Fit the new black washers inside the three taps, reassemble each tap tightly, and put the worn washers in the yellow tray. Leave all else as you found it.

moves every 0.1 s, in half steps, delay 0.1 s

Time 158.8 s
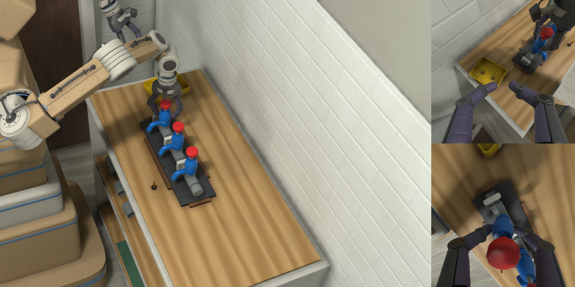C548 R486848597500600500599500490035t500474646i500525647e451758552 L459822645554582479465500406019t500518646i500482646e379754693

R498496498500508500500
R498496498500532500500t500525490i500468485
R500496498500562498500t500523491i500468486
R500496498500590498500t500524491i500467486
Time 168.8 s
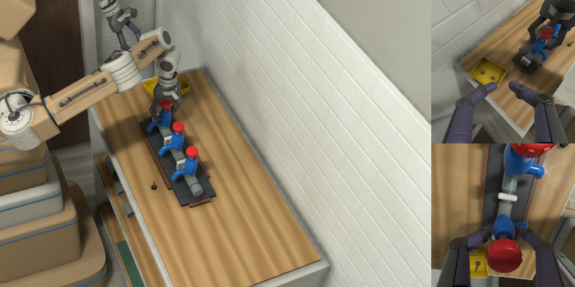C548 R486849596500600499410499456031t500477645i500524646e455768553 L459822645554582479465500406019t500518646i500482646e379754693

R498496498500614500500e498502504
R498496500500614500500t500537480i500448466e498502504
R500496500500612498500e498502504
R500496500500614498500e498502504
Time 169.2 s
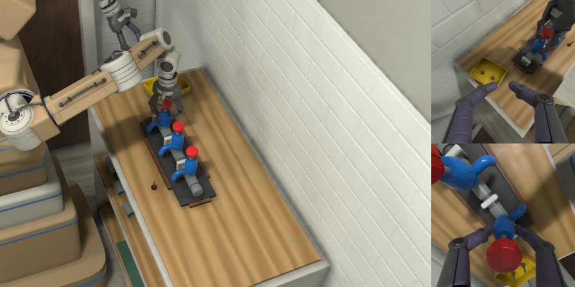C548 R486849596499600499406499535031t500477645i500524646e455768553 L459822645554582479465500406019t500518646i500482646e379754693

R500496500500616498500e498502504
R500496500500614498500
R500496500500612498500e500504502
R500496500502616498500e498498502
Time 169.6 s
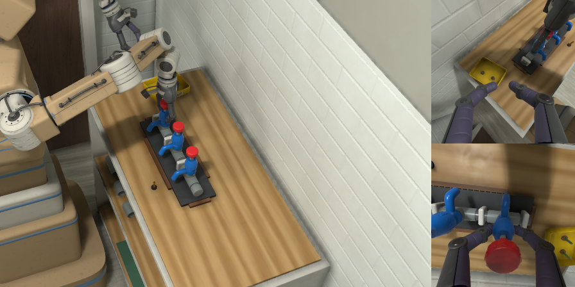C548 R486849596499600500462500593031t500477645i500524646e455768553 L459822645554582479465500406019t500518646i500482646e379754693

R500496500500616500500e498500504
R502496500500614500500e498504506
R502496498500614498500e498506506
R502496498500612498500e498504504
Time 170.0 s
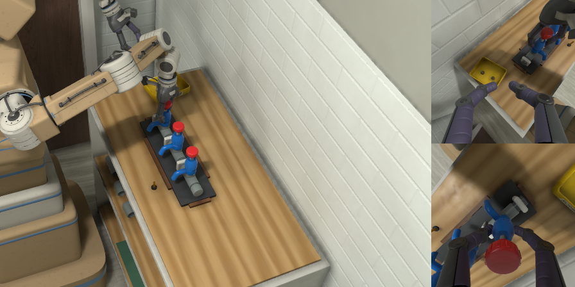C548 R486849596499600500542500591031t500476645i500524646e455767552 L459822645554582479465500406019t500518646i500482646e379754693

R502496498500612498500
R502496498500594498500e498506506
R502496498500578500500
R502496498500560500500
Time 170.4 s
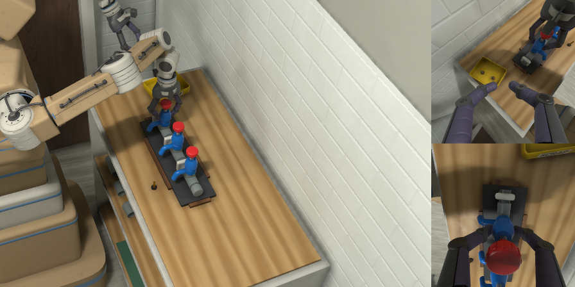C548 R486849597500600500592500539031t500476645i500523646e456768552 L459822645554582479465500406019t500518646i500482646e379754693

R502496498500546498500
R500496496502534498500
R500496496502526498500
R502496496500520500500
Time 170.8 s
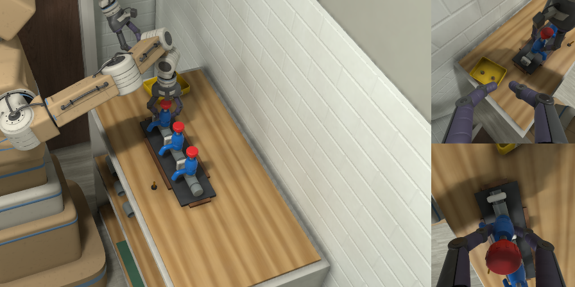C548 R486849597500600500599500511031t500476645i500523646e456770552 L459822645554582479465500406019t500518646i500482646e379754693

R502496498500514500500
R500496496500510500500
R500496496500508498500
R500496496500508498500
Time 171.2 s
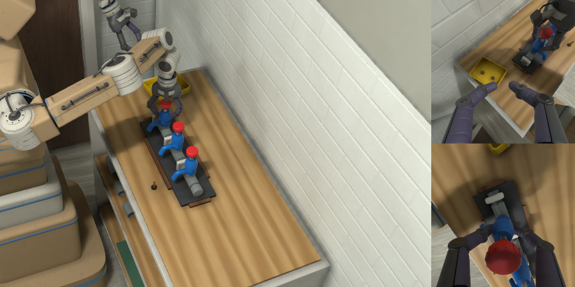C548 R486849597500600500600500501031t500476645i500523646e456770553 L459822645554582479465500406019t500518646i500482646e379754693

R502494496500508500500
R502496496500508500500
R498498496500500500500
hold
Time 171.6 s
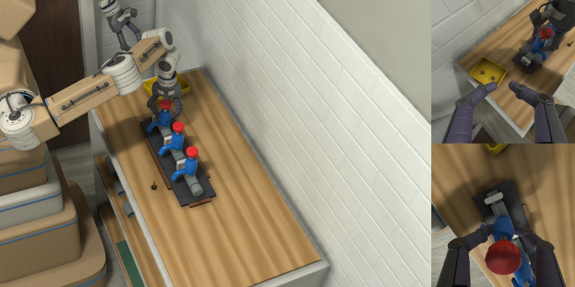C548 R486849597500600499600500499031t500476645i500523646e456771553 L459822645554582479465500406019t500518646i500482646e379754693

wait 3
Rt500535482i500453470
Rt500517494i500475491
Rt500499500i500500501
Rt500498500i500502500
Rt500496500i500504500
Rt500493500i500509500
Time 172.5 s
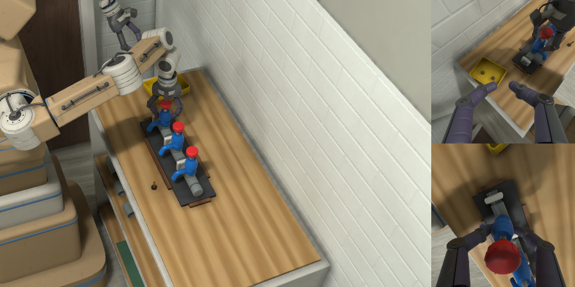C548 R486849597500600500600500500034t500474646i500524646e456771553 L459822645554582479465500406019t500518646i500482646e379754693

Rt500492500
Rt500495500
Rt500499500i500502500
R496486496
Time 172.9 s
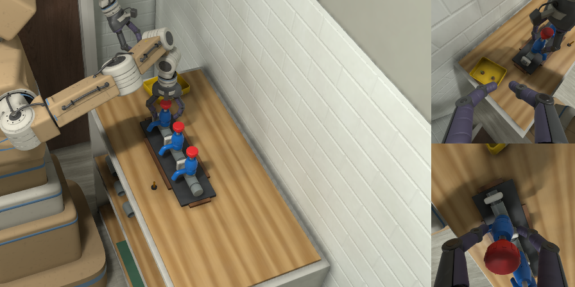C548 R486849597500600500600500499051t500465646i500533647e456771553 L459822645554582479465500406019t500518646i500482646e379754693

R496472496e492478502
R496446498502506498500e484462506
R496422496500512500500e474454510
R496414496500512500500e466450516
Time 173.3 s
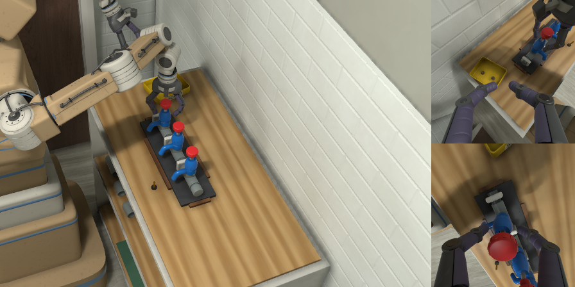C548 R486844597500600500600500498051t500466646i500533646e454766553 L459822645554582479465500406019t500518646i500482646e379754693

R496422496500510500500e466460518
R496444496500508500500
R496464496
R496482496
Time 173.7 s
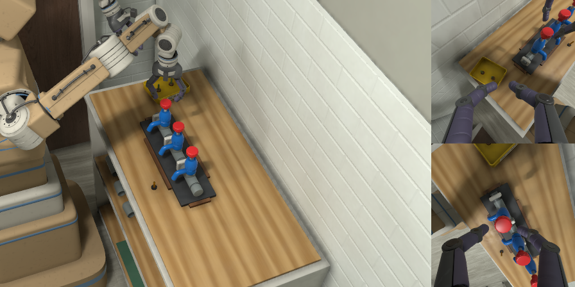C548 R486828597500600500599500490051t500466646i500533646e448756555 L459822645554582479465500406019t500518646i500482646e379754693

hold
hold
hold
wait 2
R494500494
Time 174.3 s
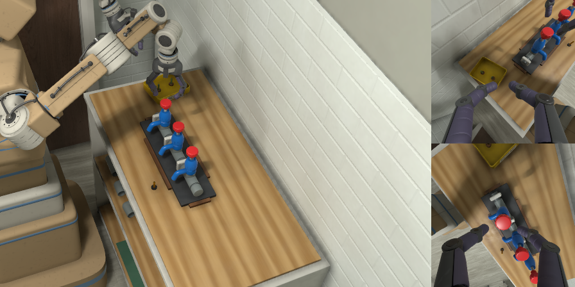C548 R486826597500600500599500489051t500466646i500533646e447756556 L459822645554582479465500406019t500518646i500482646e379754693

R494502492
hold
hold
R496498496
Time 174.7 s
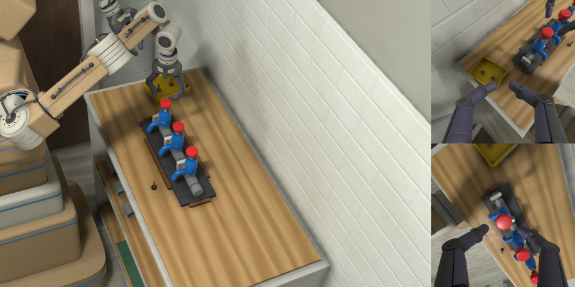C548 R486826596500600500599500490051t500466646i500533646e448756555 L459822645554582479465500406019t500518646i500482646e379754693

B500496500
B500485500
B500471500
B500458500
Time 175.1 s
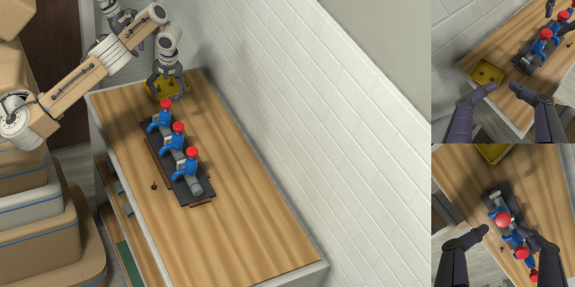C548 R487826594500600499599499490051t500466646i500533646e449756553 L460823643554582479465499406019t500518646i500482646e380754691

B500448500
B501441501
B501438501
B500440500
